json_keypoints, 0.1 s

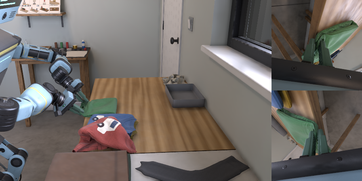R 533 -66 26, 66 36 -66, -71 1 -70, 7. L 538 71 24, 66 -35 -66, 71 1 70, 11. Base. Camera 750 -1279 602, 5 93 -36, 100 -5 0
{"right": {"points": [454.2, -109.6, 105.9, 542.5, -66.4, 35.7, 523.2, -66.3, 16.7]}, "left": {"points": [458.8, 112.4, 103.4, 549.5, 71.1, 34.7, 527.3, 70.7, 12.7]}, "base": [0.0, 0.0, 0.000]}

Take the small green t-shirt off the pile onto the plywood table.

{"right": {"points": [454.1, -109.6, 104.8, 547.8, -66.4, 40.0, 517.8, -66.2, 10.4]}, "left": {"points": [458.8, 112.2, 103.3, 549.3, 70.8, 34.6, 527.2, 70.4, 12.7]}, "base": [0.2, -0.1, 0.000]}
